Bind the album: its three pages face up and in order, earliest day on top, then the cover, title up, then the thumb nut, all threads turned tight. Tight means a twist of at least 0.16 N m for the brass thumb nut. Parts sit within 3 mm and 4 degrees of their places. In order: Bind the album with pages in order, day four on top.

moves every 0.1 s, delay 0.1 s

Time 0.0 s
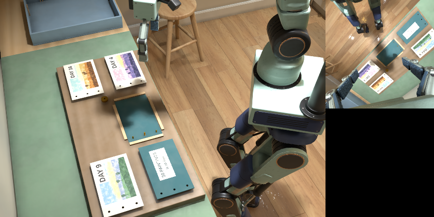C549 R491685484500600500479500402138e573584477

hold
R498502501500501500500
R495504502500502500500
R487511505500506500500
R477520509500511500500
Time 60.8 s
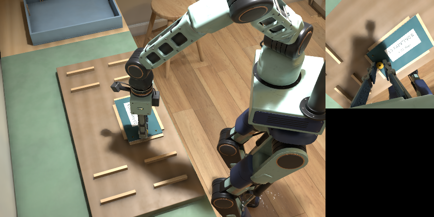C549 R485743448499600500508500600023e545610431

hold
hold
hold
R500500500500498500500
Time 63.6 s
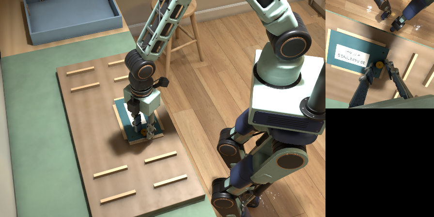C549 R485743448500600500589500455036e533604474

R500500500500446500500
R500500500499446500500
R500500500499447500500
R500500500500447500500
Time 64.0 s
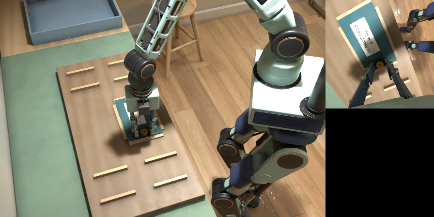C549 R485743448500600500594500534036e531606482

R500500500500446500500
R500500500499446500500
R500500500499446500500
R500500500500449500500
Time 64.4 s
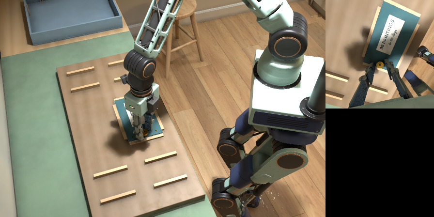C549 R485743449500600500540500592036e528610491

R500500500500455500500
R500500500500465500500
R500500500500480501500
hold
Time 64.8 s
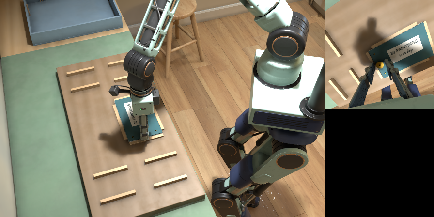C549 R485743448500600500481500598036e527612496

hold
R500500501499501499476
hold
R500500500500500500500
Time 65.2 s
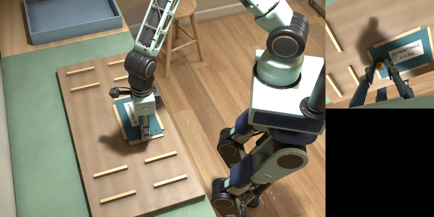C549 R485743449500600500479500598033e527613497

hold
hold
hold
R500500500500503500500
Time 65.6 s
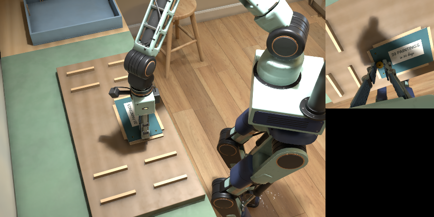C549 R485743448500600500479500598024e527613496

R500500500500514500500
R500500500500527500500
R500500500500539500500
R500500500500549500500
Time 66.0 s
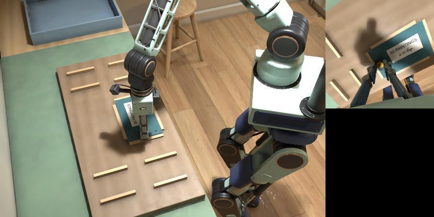C549 R485743448500600500507500600024e528610493

R500501500501553499500
R500501500501554499500
R500501500501553500500
R500501500501554500500
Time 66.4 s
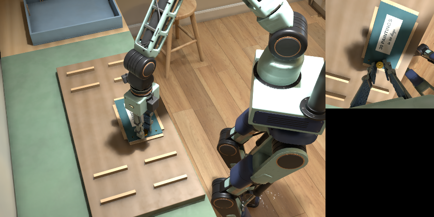C549 R485743449500600499576500565024e530607484

R500501500501554500500
R500501500501553499500
R500501500500553499500
R500501500500553499500
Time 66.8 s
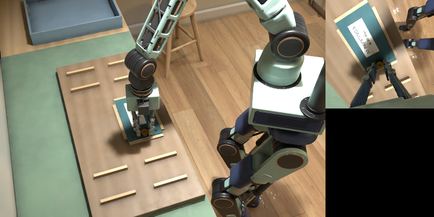C549 R485743449500600500599500489024e532604476

R500501500501552499500
R500501500501553499500
R500501500500554500500
R500501500500554500500
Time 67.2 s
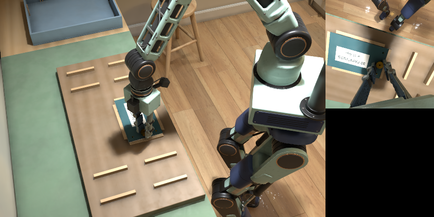C549 R485743448500600500562500421024e535603468

R500501500500553499500
R500501500500553499500
R500501500501552500500
R500501500501553500500
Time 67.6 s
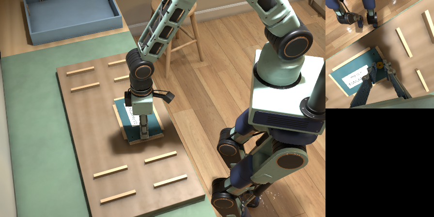C549 R485743448500600500486500401024e536603461

R500501500501553500500
R500501500501554500500
R500501500501553500500
R500501501501553499500
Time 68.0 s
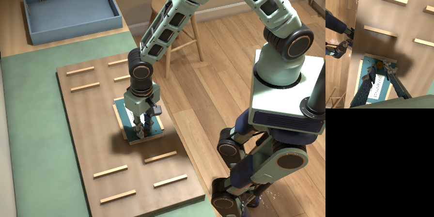C549 R485743448500600499419499441024e539603453

R500501501501554499500
R500502501501554499500
R500502500501554499500
R500501500501553499500
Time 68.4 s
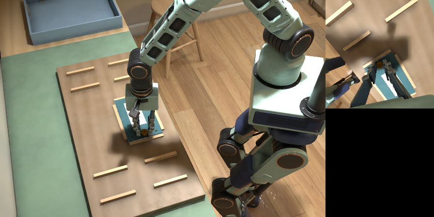C549 R485743448500600500402500517024e541605445

R500501500501554500500
R500501501501553500500
R500501501500545500500
R500501500500535500500
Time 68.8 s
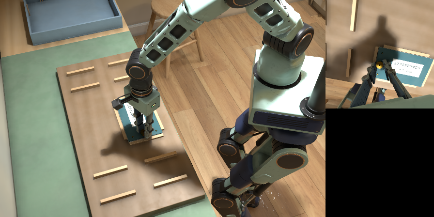C549 R485743449500600500442500582024e543607438

R500501500500520500500
hold
R500501500500502500500
hold
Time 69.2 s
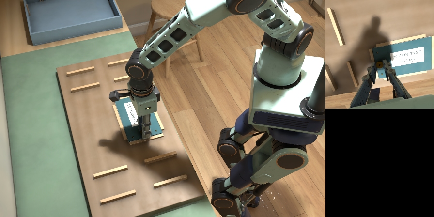C549 R485743448500600500463500593023e543608436

R500501500500501500517
hold
hold
hold
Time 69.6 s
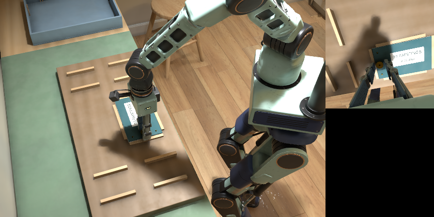C549 R485743448500600500464500593040e543608436

R500499500
R500495500
R500487500500500500540
R501473500500500500540
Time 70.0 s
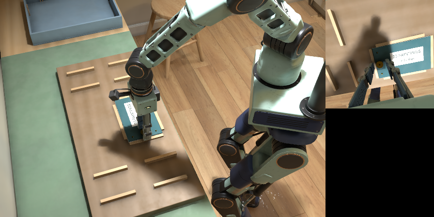C549 R485741449500600500464500593043e545607436

R504461501500500500540
R512454504501500500540
R521454506501500499540
R527460507500500499540
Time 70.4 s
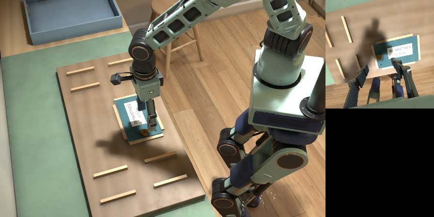C549 R490722450499600500464500593094e558596442

R528468508500500499540
R521482506501500499530
R513494504
hold
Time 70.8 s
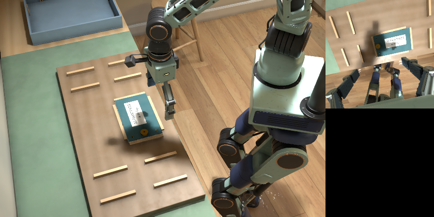C549 R499713452500600500464500593138e569589450

R502500501
hold
R500500500
Re500501496
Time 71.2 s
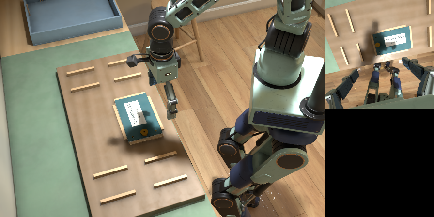C549 R500713453500600500464500593138e569589450

hold
hold
hold
hold
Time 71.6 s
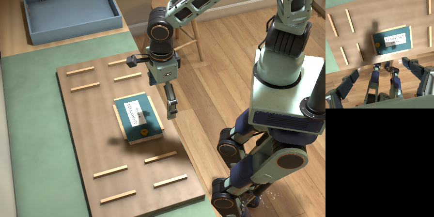C549 R500713453500600500464500593138e569590449

hold
hold
hold
hold
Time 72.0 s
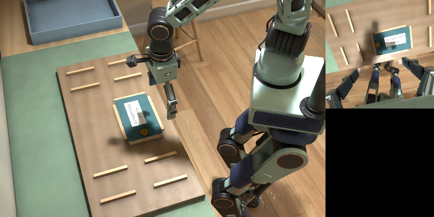C549 R500713452500600500464500593138e569590449

hold
hold
hold
hold
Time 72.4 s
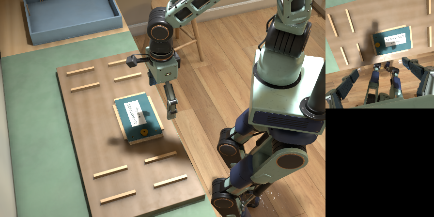C549 R500713452500600500464500593138e569590449

done
